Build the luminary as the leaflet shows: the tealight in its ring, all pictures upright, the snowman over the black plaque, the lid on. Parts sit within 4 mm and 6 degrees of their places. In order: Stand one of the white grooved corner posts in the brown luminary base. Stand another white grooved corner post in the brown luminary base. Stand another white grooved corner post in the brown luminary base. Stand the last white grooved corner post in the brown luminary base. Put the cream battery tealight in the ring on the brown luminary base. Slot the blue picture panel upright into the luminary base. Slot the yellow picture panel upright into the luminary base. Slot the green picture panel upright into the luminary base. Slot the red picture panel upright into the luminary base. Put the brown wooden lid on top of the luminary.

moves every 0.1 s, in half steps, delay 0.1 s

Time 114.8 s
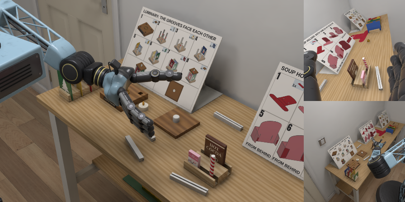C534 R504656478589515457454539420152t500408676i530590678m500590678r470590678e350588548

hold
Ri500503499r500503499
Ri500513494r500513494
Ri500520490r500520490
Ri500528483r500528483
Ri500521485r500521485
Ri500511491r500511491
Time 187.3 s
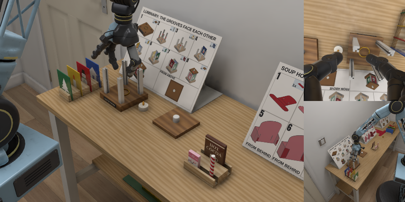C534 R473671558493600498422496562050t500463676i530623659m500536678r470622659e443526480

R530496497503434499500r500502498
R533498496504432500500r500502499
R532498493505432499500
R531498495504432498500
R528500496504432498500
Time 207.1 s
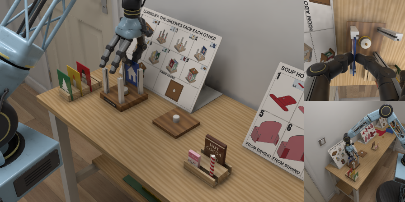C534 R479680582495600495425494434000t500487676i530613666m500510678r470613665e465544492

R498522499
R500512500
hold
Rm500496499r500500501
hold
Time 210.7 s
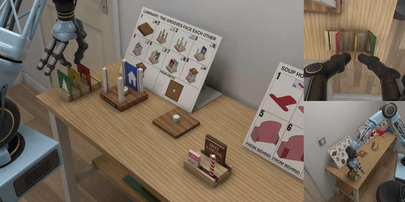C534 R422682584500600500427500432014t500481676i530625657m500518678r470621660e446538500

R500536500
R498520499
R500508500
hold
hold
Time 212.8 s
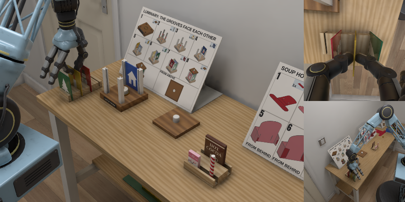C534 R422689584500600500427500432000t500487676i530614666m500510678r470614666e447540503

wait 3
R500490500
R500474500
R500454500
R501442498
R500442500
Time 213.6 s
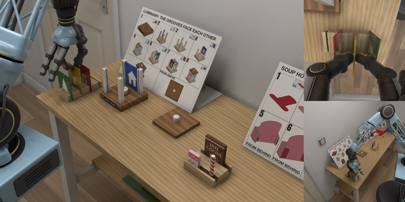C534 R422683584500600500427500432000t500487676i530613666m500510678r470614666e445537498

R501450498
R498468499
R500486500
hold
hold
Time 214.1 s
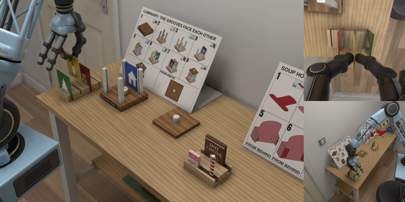C534 R422674584500600500427500432000t500487676i530613666m500510678r470614666e444534495

hold
R500476500
R502452501500502500500
R510424499500512500500
R524416498500526500500
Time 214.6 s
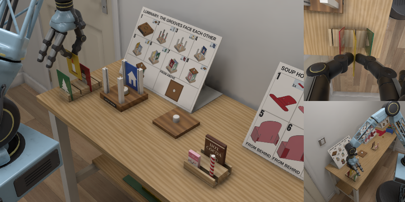C534 R422670584500600500427500432000t500487676i530613666m500510678r470614666e444532492

R540436498501546503500
R554464499501560503500
R561484499499568502500
R563486500499570502500
R562484497501570503500
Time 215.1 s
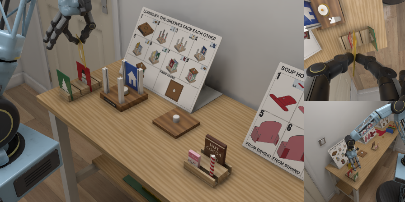C534 R434656584499600501404499472000t500487676i530613666m500510678r470614666e440526484

R564484498502568501500
R562486497500568500500
R561486499499568502500
R561484499499568502500
R562484497499568502500
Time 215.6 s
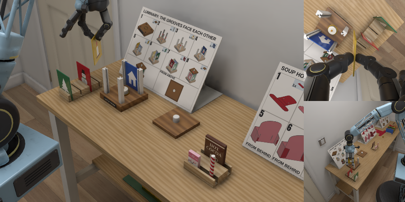C534 R449652583498600502405497532000t500487676i530613666m500510678r470614666e439525482

R557484499499564502500
R552486498501556503500
R539494497501542503500
R526500499500528500500
R512504500498514499500
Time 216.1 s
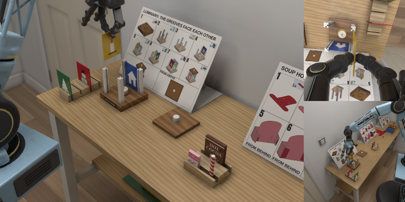C534 R462650583496600503431496573000t500487676i530613666m500510678r470614666e439525482

hold
R498500499500500500500
hold
hold
hold
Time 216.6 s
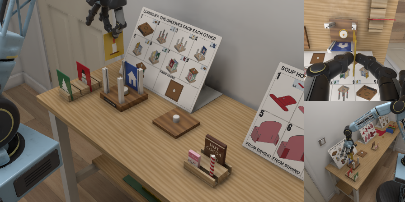C534 R463650583497600502434496575000t500487676i530613666m500510678r470614666e439525483

R498512499
R497526498
R496532500503500499500
R497528501
R500520500
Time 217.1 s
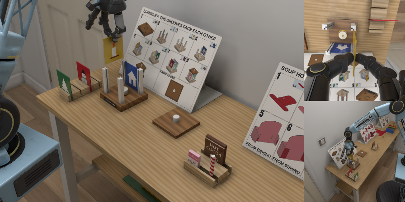C534 R462655583497600503434496575000t500487676i530613666m500510678r470614666e439526484

R501518498
R500514500
R500510500
R502510501
R503512499
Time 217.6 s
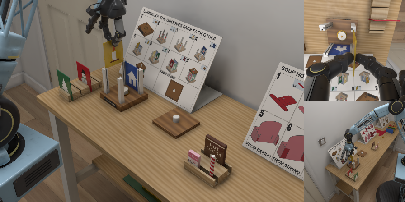C534 R462659583497600504434496575000t500487676i530613666m500510678r470614666e440527485

R501508498
hold
R500500500
R500500500
hold
R500510500
R500530500
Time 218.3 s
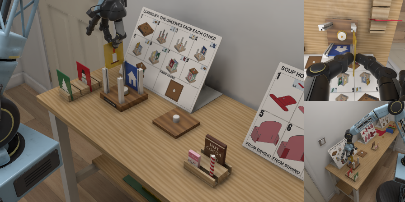C534 R462661583497600504434496575000t500487676i530613666m500510678r470614666e441528486

R500554500
R500568500
R498572499
R498572499500498500500
R500562500
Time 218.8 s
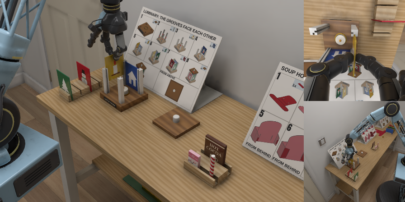C534 R462675583497600503434496575000t500487676i530613666m500510678r470614666e445532492

R500546500
R500530500
R498524499
R500518500
hold
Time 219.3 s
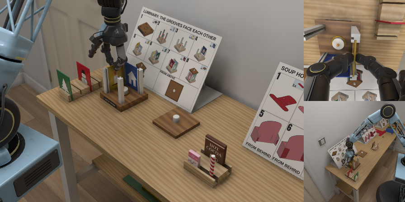C534 R462685583497600503434496575000t500487676i530613666m500510678r470614666e448537497

Rm500498500
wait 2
R500502500t500501499m500498499
Rt500499500m500499499
Rm500500499
Rt500499500m500501500
R500498500t500499500m500501500
Rt500498500m500502500
R500496500t500495500i500501499m500505500r500501499
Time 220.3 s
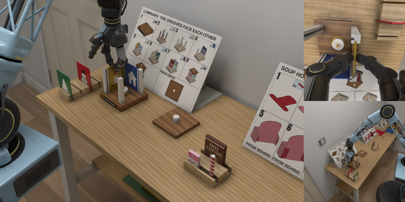C534 R462685583497600503434496575002t500486676i530613666m500512678r470614666e448537497

R501492498t500495500i500506496m500505500r500506496
R500476500i500508493r500508493
R498458499500498500500i500508493r500508493
R488434497507490497500i500506495r500506495
R476426493513480494500
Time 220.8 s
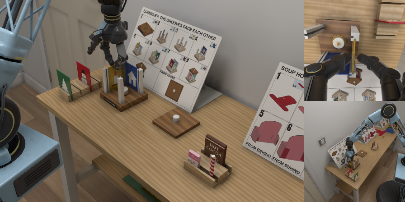C534 R462679583497600504433495574012t500481676i530621660m500517678r470621660e445533493

R459448490520464486500i500502498
R446484489526450480500r500501499
R437508488525442478500
R433510488523440477500
R431508487516438477500
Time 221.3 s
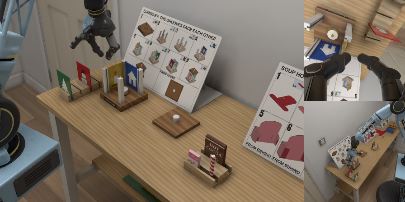C534 R452672581505598521412495548013t500481676i530624657m500517678r470625657e437525483

R428510488509438477500
R430508489501438479500
R429510490493436484500
R432508492484438488500
R435510492477438491500
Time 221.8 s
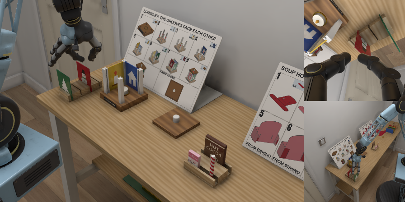C534 R434674579508595531401510494013t500481676i530624657m500517678r470625657e429521481

R436508494472440493500
R438508495467442497500
R444508497467448501500
R453510497468456502500
R469520498477472503500
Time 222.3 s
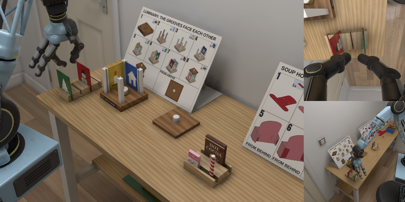C534 R417676576502600508420506440013t500481676i530624657m500517678r470625657e440530490

R484528500487486502500
R496524500
R498510499499498502500
hold
hold
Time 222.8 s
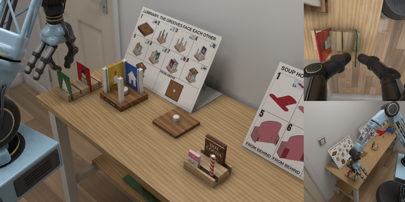C534 R414680576500600500427500432013t500481676i530624657m500517678r470625657e443534495

hold
R499520497
R498538496
R498546496
R497536501
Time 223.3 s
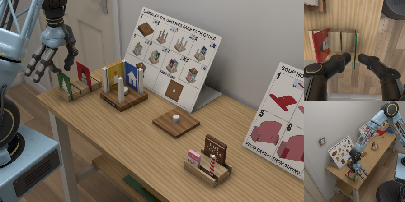C534 R414685576500600500427500432013t500481676i530624657m500517678r470625657e444536499

R500520500
hold
hold
hold
hold
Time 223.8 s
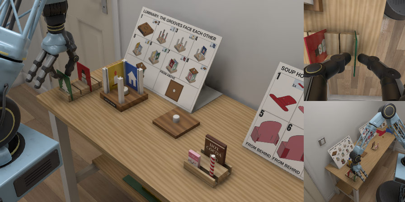C534 R413689576500600500427500432013t500481676i530624657m500517678r470625657e444537500

Rt500501500m500499500
Rt500505500m500496500
hold
Rt500505500m500495500
Rt500505500m500495500
Rt500505500m500495500
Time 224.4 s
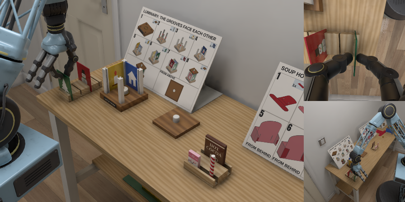C534 R413689576500600500427500432003t500486676i530624657m500512678r470625657e444537500

Rt500505500m500495500
Rt500501499i500498502m500496498r500498502
Ri500497503r500494505
Ri500495504r500493506
Rt500502499i500494505r500494505
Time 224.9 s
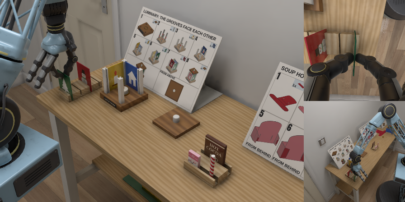C534 R413689576500600500427500432000t500487676i530622659m500510678r470621660e444537500

Ri500494505m500498499r500494504
hold
Ri500495503r500496502
hold
hold
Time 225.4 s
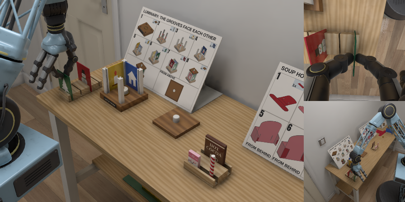C534 R413689576500600500427500432000t500487676i530613665m500511678r470613665e444537500

R500498500
R500482500
R500464500
R501446498
R499440497
R500446500
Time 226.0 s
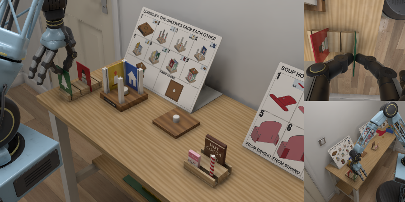C534 R413681576500600500427500432000t500487676i530613665m500511678r470613665e443533494

R500458500
R500478500
hold
R500500500
hold
